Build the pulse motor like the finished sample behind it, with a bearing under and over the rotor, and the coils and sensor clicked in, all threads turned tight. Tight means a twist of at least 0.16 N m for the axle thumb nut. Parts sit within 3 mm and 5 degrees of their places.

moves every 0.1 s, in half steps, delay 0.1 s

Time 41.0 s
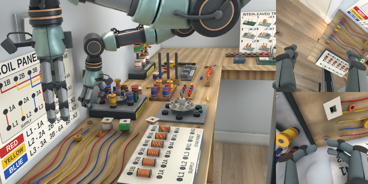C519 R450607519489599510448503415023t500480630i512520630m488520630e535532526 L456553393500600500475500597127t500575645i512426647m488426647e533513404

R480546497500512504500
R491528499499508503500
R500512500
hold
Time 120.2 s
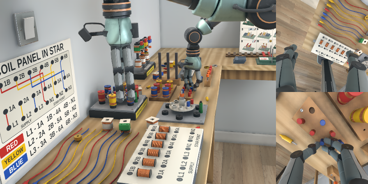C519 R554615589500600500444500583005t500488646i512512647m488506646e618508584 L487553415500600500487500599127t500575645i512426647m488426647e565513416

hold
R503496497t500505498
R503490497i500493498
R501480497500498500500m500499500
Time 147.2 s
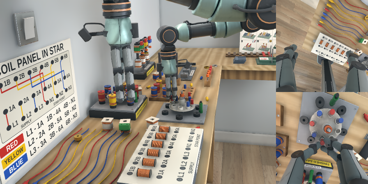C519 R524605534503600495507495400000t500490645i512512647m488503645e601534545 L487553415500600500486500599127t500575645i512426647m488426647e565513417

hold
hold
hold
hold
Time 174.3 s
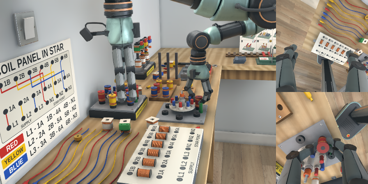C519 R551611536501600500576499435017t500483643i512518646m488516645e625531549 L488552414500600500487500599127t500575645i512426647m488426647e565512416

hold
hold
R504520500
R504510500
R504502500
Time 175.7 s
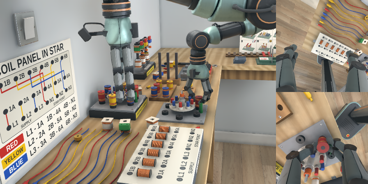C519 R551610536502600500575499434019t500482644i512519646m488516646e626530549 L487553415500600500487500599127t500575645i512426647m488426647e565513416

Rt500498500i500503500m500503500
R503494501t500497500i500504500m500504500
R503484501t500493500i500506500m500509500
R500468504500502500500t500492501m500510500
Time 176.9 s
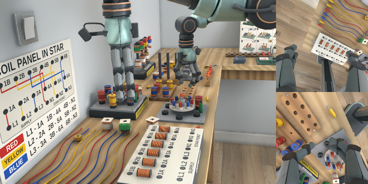C519 R542599561501600500567499426038t500472645i512527647m488528646e617517575 L487553415500600500487500599127t500575645i512426647m488426647e565512416

R465498602501512502500
R467502600501512502500
R468508597501510502500
R471518585501510502500
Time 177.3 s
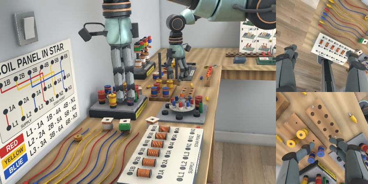C519 R534600583501600500561500421039t500472645i512527647m488528646e608509584 L487553415500600500487500599127t500575645i512426647m488426647e565513416

R477526567501510502500
R487526542
R495520519503504501500
R500510506
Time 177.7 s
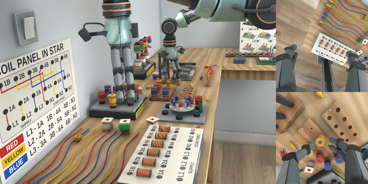C519 R529605596500600500556500417039t500472645i512527647m488528646e601511582 L487553415500600500487500599127t500575645i512426647m488426647e565513416

R503502501
R501498497500500500500
hold
hold
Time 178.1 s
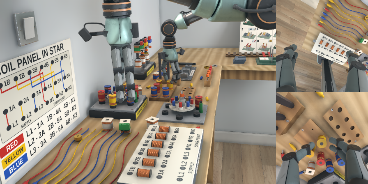C519 R529606597500600500556500417039t500472645i512527647m488528646e600513581 L487553415500600500486500599127t500575645i512426647m488426647e565513416

R502504499
R502510499
R500516500
R500520500
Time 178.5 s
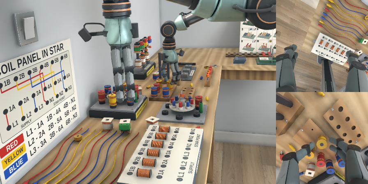C519 R529608597500600500556500417039t500472645i512527647m488528646e599514580 L487553415500600500487500599127t500575645i512426647m488426647e565513416

R499518498
R501510497
R502502499
hold
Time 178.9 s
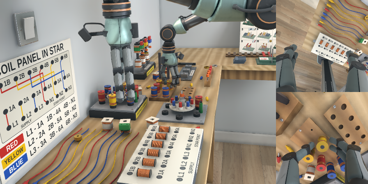C519 R528612597500600500556500417039t500472645i512527647m488528646e597516577 L487553415500600500487500599127t500575645i512426647m488426647e565513416

R504498499
hold
Rt500503500i500496500m500497500
Rt500504500i500495500m500496500
Rt500504500i500495500
Rt500504500i500495500m500496500
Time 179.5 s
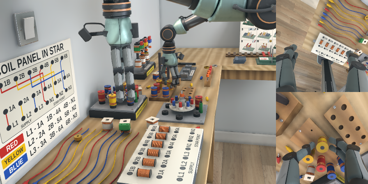C519 R529612597500600500556500417034t500474645i512524647m488526646e597516577 L487553415500600500487500599127t500575645i512426647m488426647e565513416

Rt500504500i500495500m500496500
Rt500504500i500495500
Rt500504501i500495500m500496501
Rt500499501i500500499m500496501
Rt500499500i500500499m500496500
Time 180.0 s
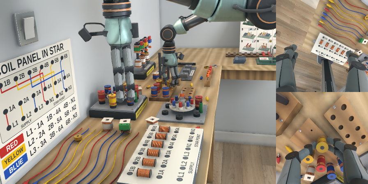C519 R529612597500600500556500417024t500479646i512519647m488521646e597516577 L487553415500600500487500599127t500575645i512426647m488426647e565513416

Rm500495500
Rm500494500
Rt500504499i500499500m500498499
Rt500508498i500496499m500496498
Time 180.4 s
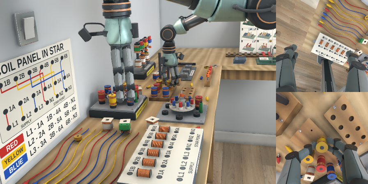C519 R529612597500600500556500417024t500477646i512519646m488517647e597516577 L487553415500600500487500599127t500575645i512426647m488426647e565513416

Rt500509498i500495499m500496498
R502496499t500507498i500496499
R501488497t500507498i500495499m500494498
R503476497t500508497i500493498m500493497
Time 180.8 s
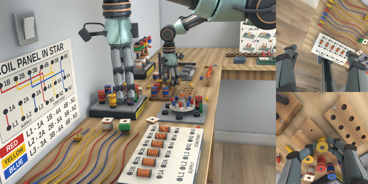C519 R529612597500600500556500417021t500480645i512519646m488517647e597516577 L487553415500600500487500599127t500575645i512426647m488426647e565513416

R502452499500498500500
R503428501500496500500t500509497i500493498m500493498
R503408501500496500500t500510497i500492498m500492498
R504396499498496501500t500512496i500491497m500491497
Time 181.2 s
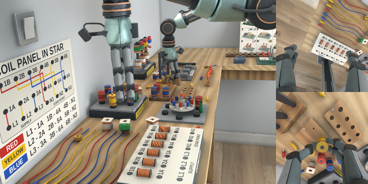C519 R529603597500600500557500418021t500480645i512518646m488516646e600511583 L487553415500600500487500599127t500575645i512426647m488426647e565513416

R500390496498494501500t500513495i500490496m500490496
R498394490
R489412472499494498500i500490497
R479438452
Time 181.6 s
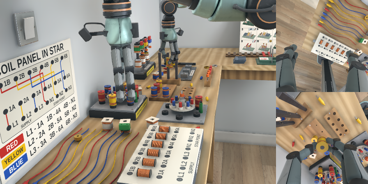C519 R528581596500600500559500420020t500480645i512518646m488516646e601489597 L487553415500600500487500599127t500575645i512426647m488426647e565513416

R466464430498496501500
R458484416500494500500
R451494405500494500500
R450496402500496500500
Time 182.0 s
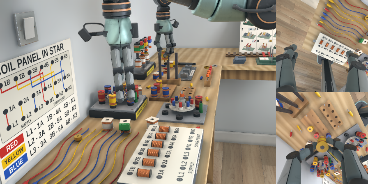C519 R521573583500600500563499422020t500480645i512518646m488516646e598495593 L487553415500600500486500599127t500575645i512426647m488426647e565513416

R451498399500496500500
R458498400500494500500
R477498399500494500500
R501496400500494500500
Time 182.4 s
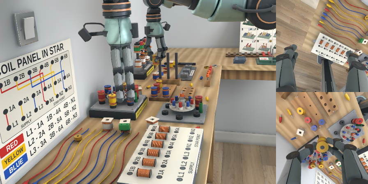C519 R511573562501600499565499424020t500480645i512518646m488516646e590517574 L487553415500600500487500599127t500575645i512426647m488426647e565513416

R528496403
R546498406500496500500
R556498402498494501500
R558498402498494501500
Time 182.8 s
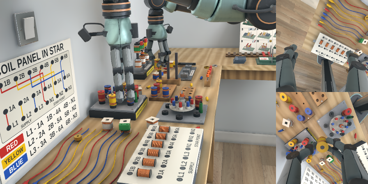C519 R514573542501600500568499427020t500480645i512518646m488516646e591528558 L487553415500600500486500599127t500575645i512426647m488426647e565513417

R555502405500494500500
R552508408
R542526427499496498500
R531550449499494498500
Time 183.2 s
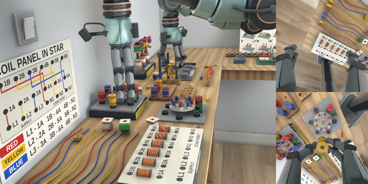C519 R526574522500600499571499429020t500480645i512518646m488516646e601536537 L487553415500600500487500599127t500575645i512426647m488426647e565513417

R516578474500494500500
R507598491500494500500
R502598499
R501588502500496500500
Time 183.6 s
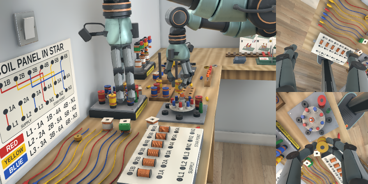C519 R530589514501600499574498432020t500480645i512518646m488516646e608537526 L487553414500600500487500599127t500575645i512426647m488426647e565513417

R503564501
R502538499498498501500
R502516499
Rt500512496i500489496m500491497
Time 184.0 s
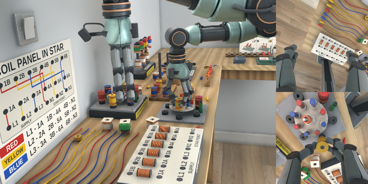C519 R530604515502600499575498434020t500480645i512518646m488516646e607537526 L487553415500600500487500599127t500575645i512426647m488426647e565513417

hold
R502496499
R502498499t500517494i500486495m500487496
R502502499503500501500t500530485i500476489m500477490
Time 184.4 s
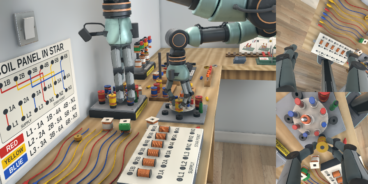C519 R530605515502600498575498434020t500480645i512518646m488516646e607537526 L487553415500600500487500599127t500575645i512426647m488426647e565513417

R503508497504500500500t500541473i500466481m500467482
R503514497504500499500i500465481
R502518499t500540473i500465480m500466481
R503520501i500464480
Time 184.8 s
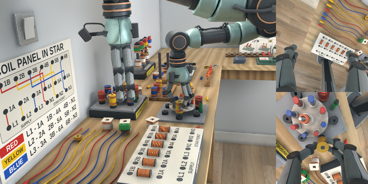C519 R530607514502600500575499434017t500482645i512518646m488515646e607537525 L487553414500600500487500599127t500575645i512426647m488426647e565513417

R503520501
R502520499
R504522500
R504528500t500540473i500466482
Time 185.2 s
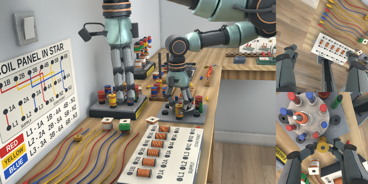C519 R529610514502600500575499434017t500483644i512518646m488515646e606537524 L487553414500600500487500599127t500575645i512426647m488426647e565512417

R504530500
R504530500
hold
hold
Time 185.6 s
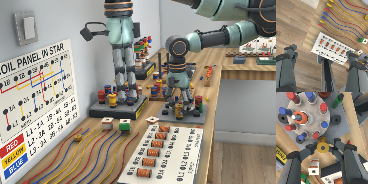C519 R529611514501600501575499434017t500483644i512518645m488515646e605537524 L488552414500600500487500599127t500575645i512426647m488426647e564512416

R504520500
R506510500
R504500500
R504494500
R506492500
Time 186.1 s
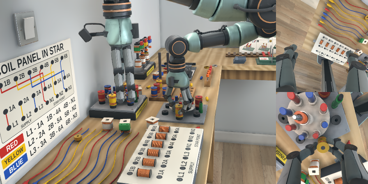C519 R529611514502600500575499434017t500483644i512518645m488515646e606538525 L487553414500600500486500599127t500575645i512426647m488426647e564512416

hold
hold
hold
R504496499t500532482i500473488m500474487
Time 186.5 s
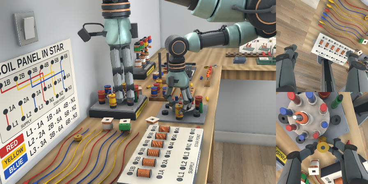C519 R529610514502600500575499434017t500483644i512518645m488515646e606538525 L487553414500600500486500599127t500575645i512426647m488426647e565513417

R504498499t500512495i500490497m500490496
Rt500499500i500501500m500501500
R504496500t500498500i500502500m500502500
R503492501t500498500i500503500m500503500
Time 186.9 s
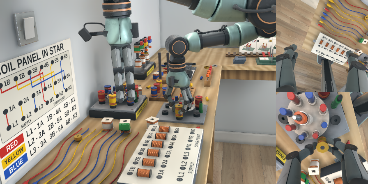C519 R530610514502600500575499434021t500480645i512519646m488516646e606537524 L487553415500600500487500599127t500575645i512426647m488426647e565513417

R503486501t500498500i500504500m500504500
R501472504t500494500i500506500m500510500
R500460511t500493501i500505501
R495452526t500495501m500506500
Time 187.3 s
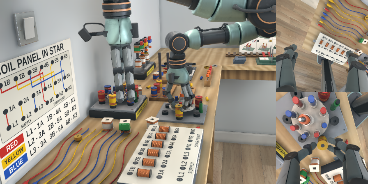C519 R530606515502600501575499434032t500475645i512524646m488523647e607537525 L487553415500600500487500599127t500575645i512426647m488426647e565513417

R492448544500502500500
R486448568i500501500
R484450584500504500500
R482454591
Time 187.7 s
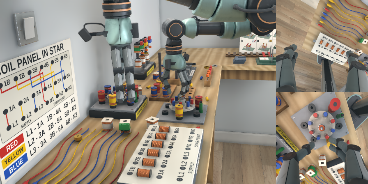C519 R527596526502600501575499433038t500472646i512526647m488527647e606537535 L487553414500600500486500599127t500575645i512426647m488426647e565513417

R481460592499502503500
R481472592501504502500
R481482594
R482498595500502500500
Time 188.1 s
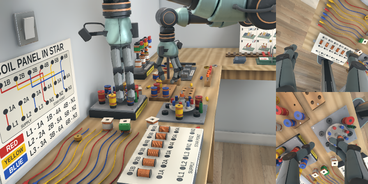C519 R523589546501600501573500431038t500472646i512527647m488527647e601530557 L487553415500600500487500599127t500575645i512426647m488426647e565513417

R481512594498502501500
R481524594501504502500
R481534592
R483540587501502502500
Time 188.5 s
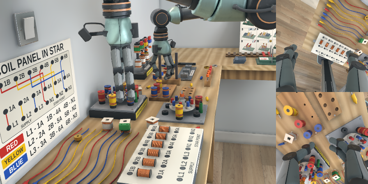C519 R518593567501600500571500430038t500472646i512527647m488527647e597521571 L487553415500600500486500599127t500575645i512426647m488426647e565513417

R484542584501502502500
R487540574501504502500
R490538556
R494530535
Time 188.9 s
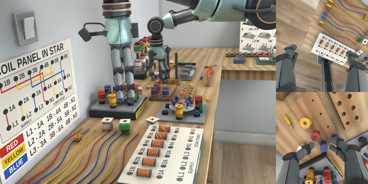C519 R514602584500600500570499428038t500472646i512527647m488527647e590519572 L487553415500600500487500599127t500575645i512426647m488426647e565513416

R499518518
R502506506
R502500499
hold
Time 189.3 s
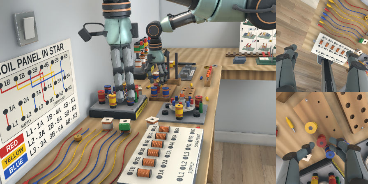C519 R513606588500600500570500428038t500472646i512527647m488527647e586519570 L487553415500600500487500599127t500575645i512426647m488426647e565513416

hold
R501504497
R499512498
R498518501501502502500
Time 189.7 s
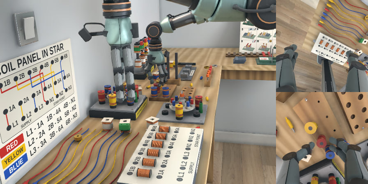C519 R513607588500600500570500428038t500472646i512527647m488527647e586519570 L487553415500600500486500599127t500575645i512426647m488426647e565513416

R500518500
R502514499500500500500
R502510499
hold
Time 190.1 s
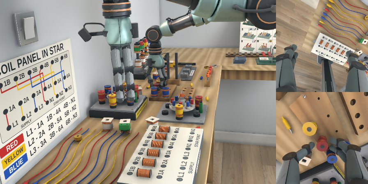C519 R513611588500600500569500428038t500472646i512527647m488527647e583520568 L487553415500600500486500599127t500575645i512426647m488426647e565513416

hold
hold
R504498499t500505500i500495500m500495500
hold
Rt500506500i500495500m500495500
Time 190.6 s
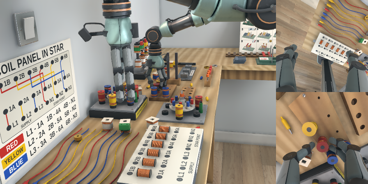C519 R513612588500600500569500428034t500474646i512525647m488525647e583520567 L487553415500600500487500599127t500575645i512426647m488426647e565513417

Rt500505500i500495500m500495500
Rt500505500i500495500m500495500
Rt500505500i500495500m500495500
Rt500501500i500501500m500495500
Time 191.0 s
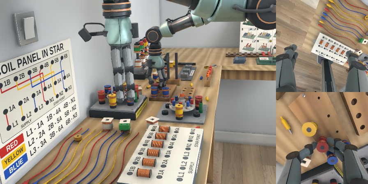C519 R513612588500600500569500428024t500479646i512520647m488519647e583520567 L487553415500600500487500599127t500575645i512426647m488426647e565513417

Rt500502500i500499500m500499500
Rt500507497i500495498m500497498
Rt500512495i500491497m500494497
Rt500511496m500493497
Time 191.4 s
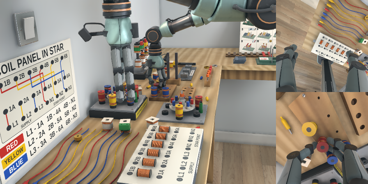C519 R513612588500600500569500428022t500480646i512520647m488518647e583520567 L487553415500600500487500599127t500575645i512426647m488426647e565513417

Rt500509497m500493498
R501492497
R503484497500502500500
R504468499500506500500
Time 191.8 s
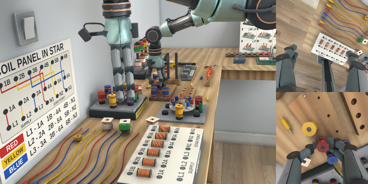C519 R513611588500600500569500428021t500481645i512520647m488518646e583520567 L487553415500600500487500599127t500575645i512426647m488426647e565513417

R502448499501510502500
R500430494500516500500
R497422482500522500500t500510496i500490497m500493498
R490430463500526500500t500512496i500489497m500492498
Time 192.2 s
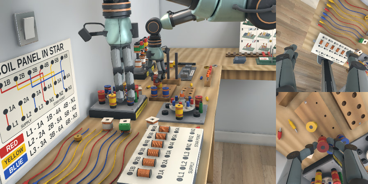C519 R512600587500600500562500422021t500481645i512520647m488518646e587518572 L487553415500600500487500599127t500575645i512426647m488426647e565513417

R481452441497528499500t500513495i500488496m500491497
R474474420497528499500
R475488405500528500500
R486496396500526500500
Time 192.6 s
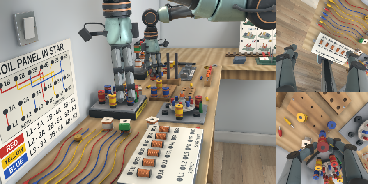C519 R508592574500600499545499411020t500481645i512519647m488517646e587519571 L487553415500600500486500599127t500575645i512426647m488426647e565513416

R500498392498526501500
R517502396498528501500
R527508401500528500500
R532518403499526498500
